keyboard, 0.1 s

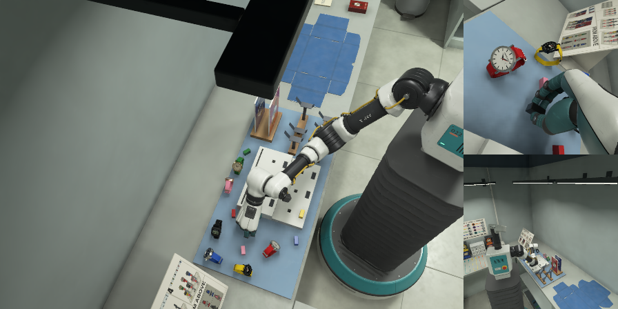R -14 1341 451, -3 100 1, -36 0 -93, 9, tips 15 35 124, 24 59 125, 6 59 125, -10 40 61, -21 39 55. Base. Camera 1397, -6 87 49, 100 7 0

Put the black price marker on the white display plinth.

> d18 r8 w6 i1 q7 j1 x9 little -1 0 -1
